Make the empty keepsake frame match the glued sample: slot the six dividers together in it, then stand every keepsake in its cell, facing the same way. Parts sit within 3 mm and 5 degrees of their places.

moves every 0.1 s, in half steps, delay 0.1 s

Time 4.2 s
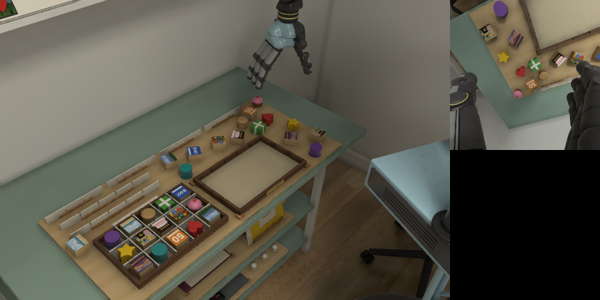C539 R542685574500600501407500463152t500408676i530590678m500590678r470590678e613544516

hold
B500500503
B500500510
B500500521
B500500533
R498500497 B500500543
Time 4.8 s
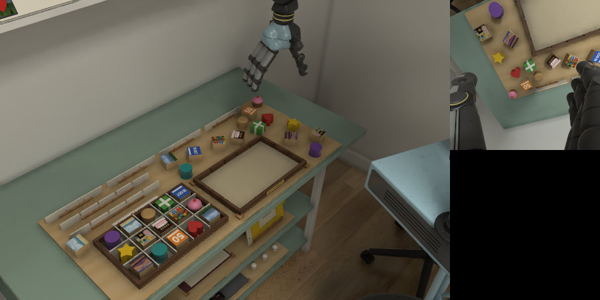C539 R537685569500600500409500459152t500408676i530590678m500590678r470590678e611544515

B500500552
B500500560
R499500498 B500500567
B500500572
R499498498 B500500576
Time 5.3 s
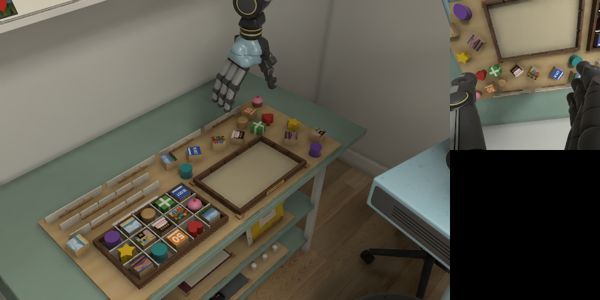C539 R512685543500600500419500441152t500408676i530590678m500590678r470590678e596544506

B500500579
B500500579
B500500578
B500500575
B500500571
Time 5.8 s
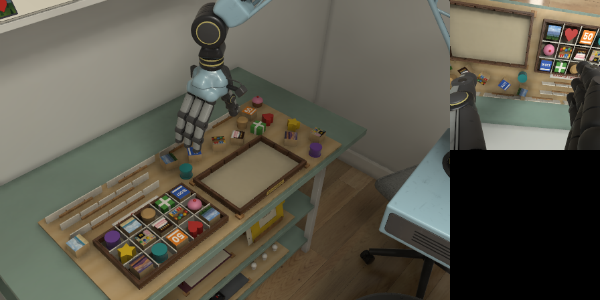C539 R487684500500600500438500421152t500408676i530590678m500590678r470590678e579544488

B500500566
B500500559
R501500502 B500500550
B500500540
B500500530
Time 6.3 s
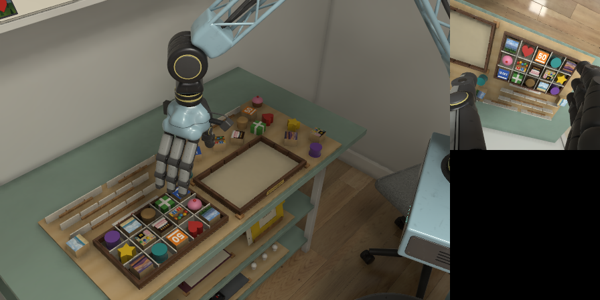C539 R478685464500600501457500410152t500408676i530590678m500590678r470590678e569544470

R500500503 B500500519
B501500508
R501500504 B509500501
B524500499
B540500500
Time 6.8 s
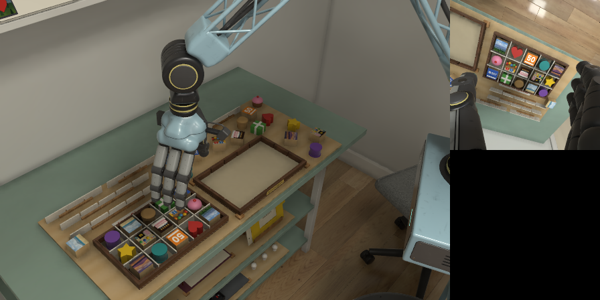C539 R475684457499600501461500408152t500408676i530590678m500590678r470590678e566544466

B549500500
B551500499
B544500499
B532500500
B515500500
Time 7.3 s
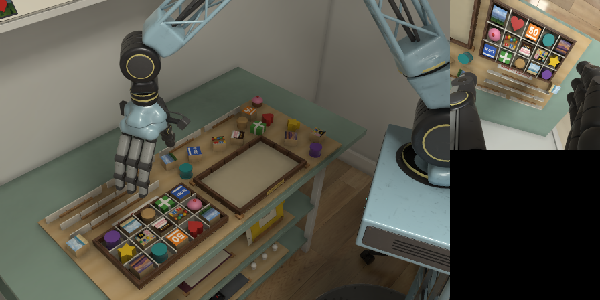C539 R453685466500600500461500408152t500408676i530590678m500590678r470590678e546544475

hold
hold
hold
hold
R501506487500510500500t500503500i500497500m500497500r500497500
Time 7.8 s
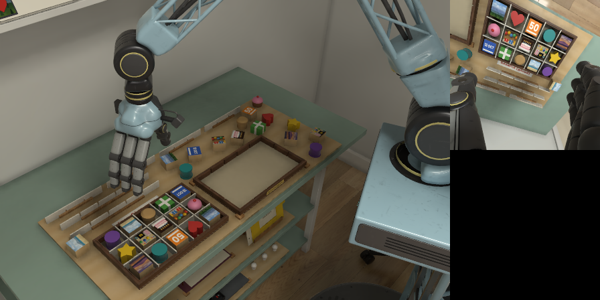C539 R451685467500600500461500408152t500408676i530590678m500590678r470590678e542544476

R498514474500522500500t500505500i500495500m500495500r500495500
R496526456500532500500
R495532449500538500500t500504500i500496500m500496500r500496500
R498528452500536500500t500504500i500496500m500496500r500496500
R499520464500528500500i500496500m500496500r500496500
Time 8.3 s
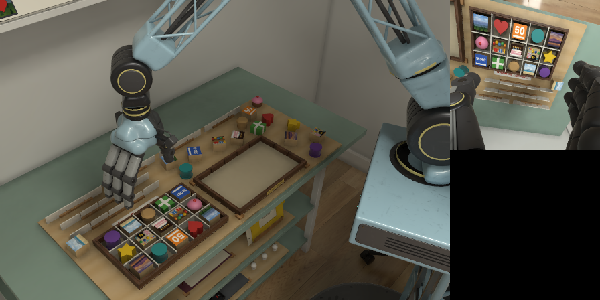C539 R451689459500600500443500418148t500413676i530585678m500585678r470585678e538545471

R499510481500516500500t500503499i500497499m500497499r500497499
R500504493t500499500i500501500m500501500r500501500
Rt500504501i500498500m500498500r500498500
Rt500500499i500499500m500499500r500499500
Rt500504500i500497500m500497500r500497500
R498502504500506500500t500504499i500496500m500496500r500496500
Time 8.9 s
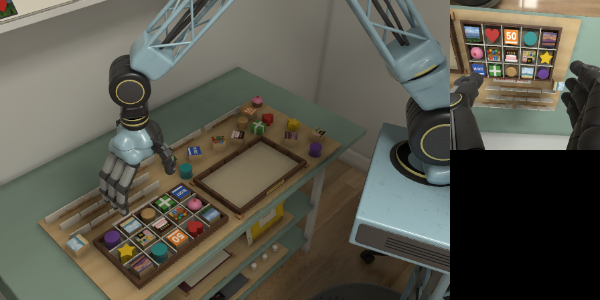C539 R450692454500600500432500427138t500418676i530579678m500579678r470579678e536546467

R495506506500512500500i500496500m500496500r500496500
R491512509498518501500t500503500i500496500m500496500r500496500
R488516511498520501500t500504500i500496500m500496500r500496500
R487518512498522501500t500503500i500496500m500496500r500496500
R484518512498522501500t500504500i500496500m500496500r500496500
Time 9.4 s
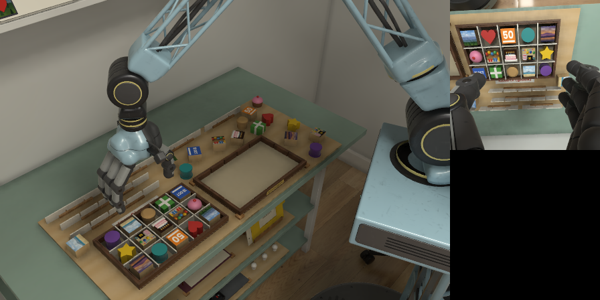C539 R448695456500600499423499436127t500423676i530574678m500574678r470574678e534548467

R485520513498522501500t500506500i500496500m500496500r500496500
R486520515501522502500t500504500i500496500m500496500r500496500
R487518512501522502500t500506500i500496500m500496500r500496500
R487518512500522503500t500503500i500496500m500496500r500496500
R486518515498522501500t500506500i500495500m500495500r500495500
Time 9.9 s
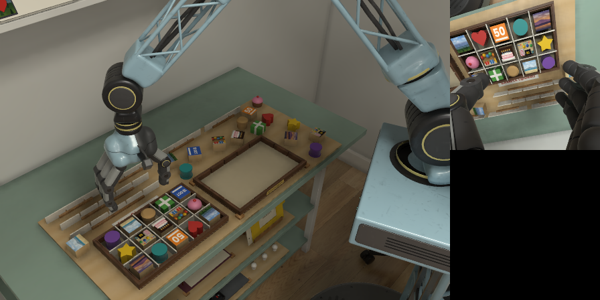C539 R444700459498600499412498453115t500430676i530568678m500568678r470568678e530551467

R486520515498522501500t500508500i500495500m500495500r500495500
R484518512500522503500t500509500i500495500m500495500r500495500
R485518511501522502500t500508500i500495500m500495500r500495500
R487518512501522502500t500506500i500495500m500495500r500495500
R486520515500522503500t500506500i500495500m500495500r500495500
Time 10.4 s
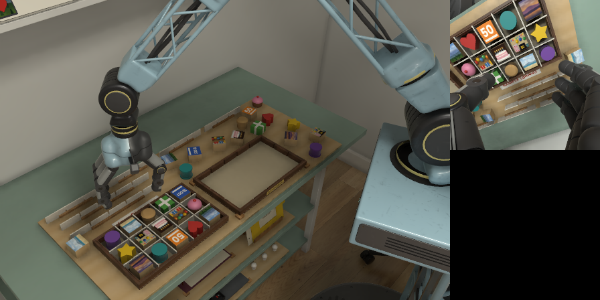C539 R440705463497600499404497472099t500439676i530561678m500561678r470561678e526555466

R486518515500522503500t500505500i500495500m500495500r500495500
R486518515500522503500t500506500i500495500m500495500r500495500
R487520512501522502500t500505500i500495500m500495500r500495500
R485520511501522502500t500501500i500495500m500495500r500495500
R487518512501522502500t500503500i500495500m500495500r500495500
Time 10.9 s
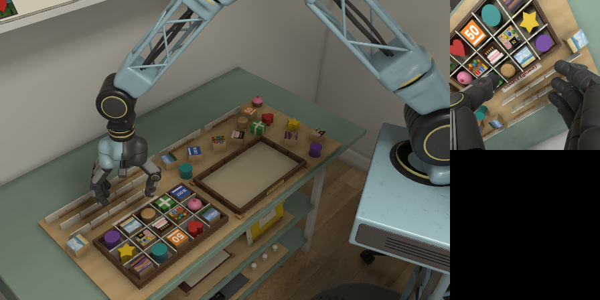C539 R437710466496600500400496492085t500446676i530554678m500554678r470554678e522559465

R486518515500522503500t500504500i500495500m500495500r500495500
R485518513500522503500i500495500m500495500r500495500
R485518513501522502500t500504500i500495500m500495500r500495500
R485518511501522502500t500505500i500495500m500495500r500495500
R487520512501522502500i500495500m500495500r500495500
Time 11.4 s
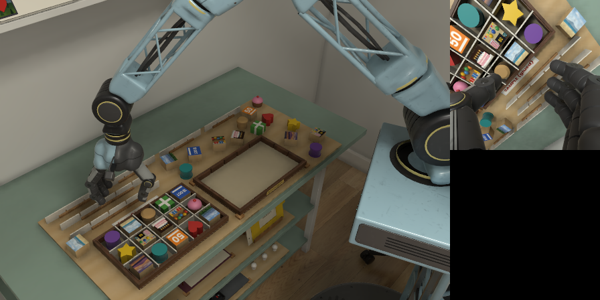C539 R433715469494600501401494512074t500450676i530547678m500547678r470547678e518563463

R486518515500522503500t500505500i500495500m500495500r500495500
R485518513500522503500t500505500i500495500m500495500r500495500
R485518513501524502500t500505500i500495500m500495500r500495500
R487520512501522502500t500505500i500495500m500495500r500495500
R485518511501522502500t500505500i500495500m500495500r500495500
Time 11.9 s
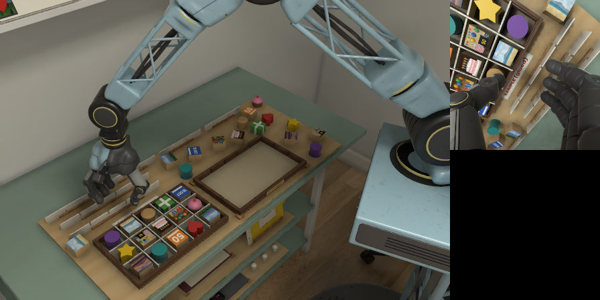C539 R429720473493600502406493532060t500456676i530540678m500540678r470540678e514567461

R486518515501522502500t500506500i500495500m500495500r500495500
R485520513501522502500t500506500i500495500m500495500r500495500
R485520513501522502500t500506500i500495500m500495500r500495500
R487518512501522502500t500506500i500495500m500495500r500495500
R487518512501522502500t500506500i500495500m500495500r500495500
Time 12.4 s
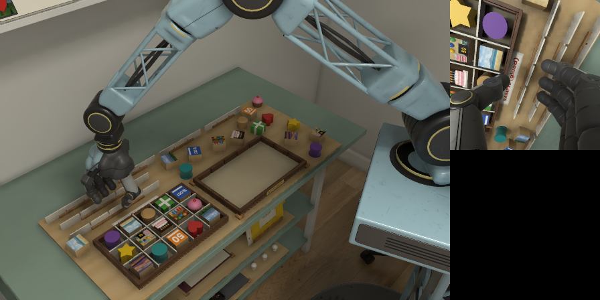C539 R425725476493600504414492550046t500464676i530533678m500533678r470533678e510573459

R485518513502522503500t500506500i500495500m500495500r500495500
R487516512502522503500t500506500i500495500m500495500r500495500
R491514509501520502500t500506500i500495500m500495500r500495500
R492508506501516502500t500504499i500498500m500498500r500498500
R495504504t500510497i500495499m500495499r500495499
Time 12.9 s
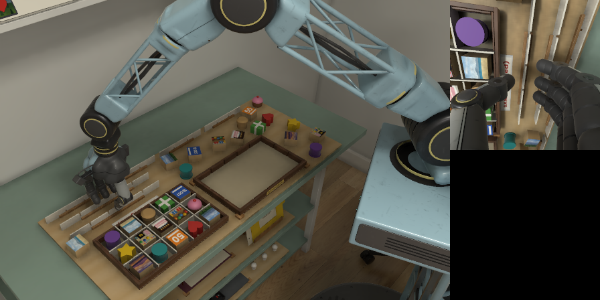C539 R422729479493600506425490565030t500472676i530526678m500525678r470525678e506578456

Rt500501500i500499500m500499500r500499500
R501500502500500500500t500505498i500497499m500497499r500497499
Rt500498501i500500501m500500501r500500501
R500502500t500500501i500499500m500499500r500499500
R501514502500502500500t500502501i500496500m500496500r500496500
R502526503500504500500t500504501i500495500m500495500r500495500
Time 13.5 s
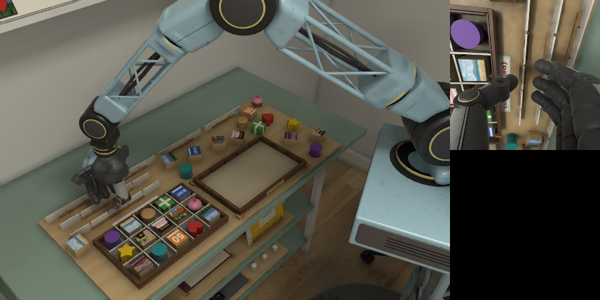C539 R421729479492599507427490567024t500476675i530523678m500523678r470523678e506578455

R504538505t500501500i500499500m500499500r500499500
R502540503500502500500t500508497i500496499m500496499r500496499
R501532502t500501500i500499500m500499500r500499500
R500522500t500506498i500497499m500497499r500497499
R500510500t500498501i500500501m500500501r500500501
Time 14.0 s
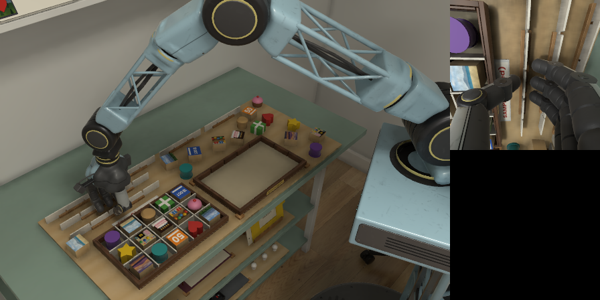C539 R422738480493600507428490569014t500481675i530518678m500518678r470518678e503584455

Rt500501500i500499500m500499500r500499500
Rt500505498i500497499m500497499r500497499
Rt500499501i500499500m500499500r500499500
Rt500502501i500496500m500496500r500496500
Rt500501502i500497501m500497501r500497501
Rt500503501i500496500m500496500r500496500
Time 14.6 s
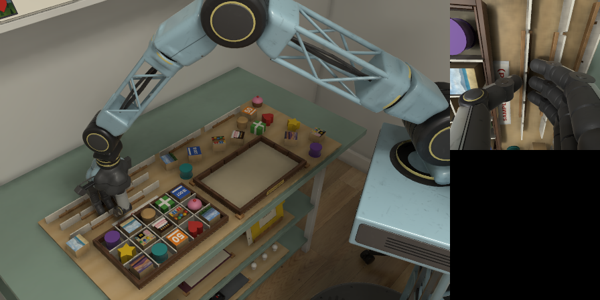C539 R422739480493599507428490569010t500483675i530516678m500516678r470516678e502585456

Rt500504500i500495500m500495500r500495500
Rt500505500i500495500m500495500r500495500
Rt500505500i500495500m500495500r500495500
Rt500501500i500500499m500500499r500500499
Rt500508496i500497498m500497498r500497498
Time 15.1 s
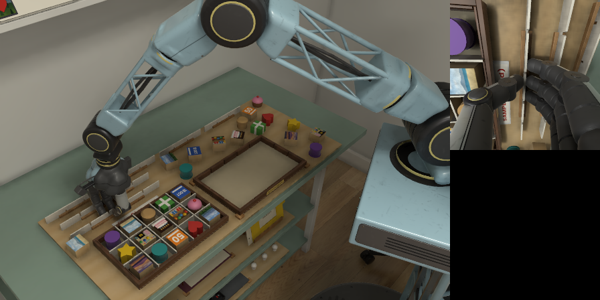C539 R422739480493599507428490569000t500487676i530510678m500510678r470510678e502585456

Rt500515492i500493496m500493496r500493496
Rt500520489i500489496m500489496r500489496
Ri500489496m500489496r500489496
hold
hold
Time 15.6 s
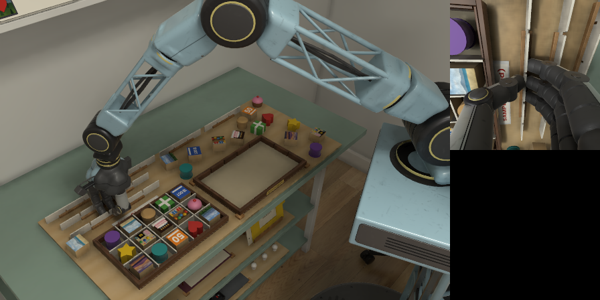C539 R422739480493599507428490569000t500489675i530510677m500510677r470510677e502585456

R500476500
R507454503
R534440513
R568448525
R596462537
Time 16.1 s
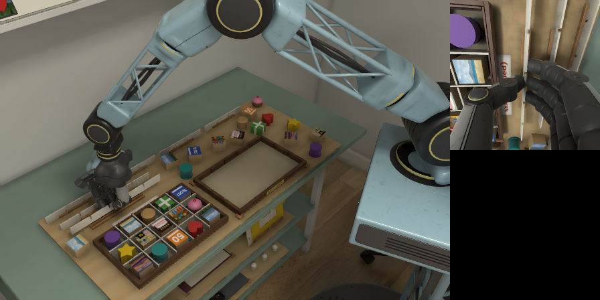C539 R424732481492599507428490569000t500489675i530509677m500509677r470509677e506578456

R612476542
R619488545
R620492547
R622496545
R620496544500498500500
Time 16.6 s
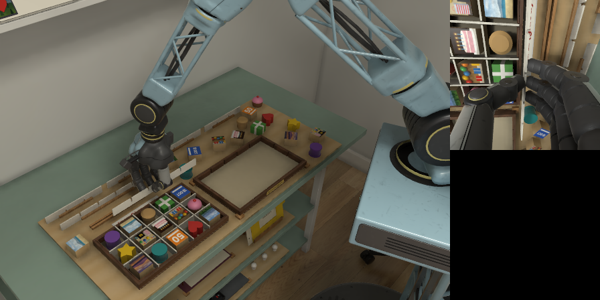C539 R452726492492599507428489569000t500489675i530509677m500509677r470509677e519562464

R619500545
R620500547497500500500
R619502545
R619502545
R619506545
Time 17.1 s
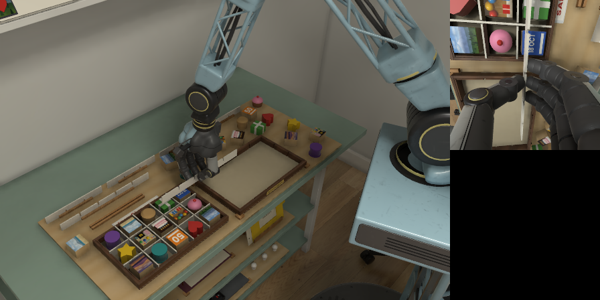C539 R483726503491599506428489568000t500489675i530509677m500509677r470509677e532552477

R619508545
R618512543500498500500
R611514541
R588514533
R561512523499500498500
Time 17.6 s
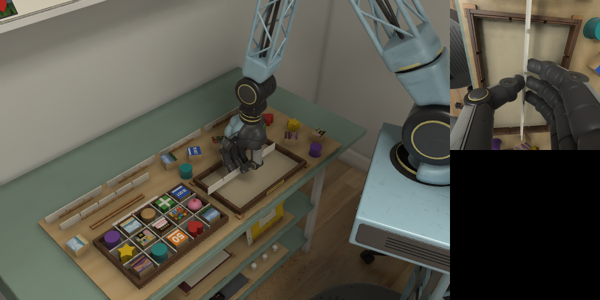C539 R513729515490599506427489567000t500489675i530509677m500509677r470509677e545548494

R531508512
hold
hold
hold
R503504498500502500500
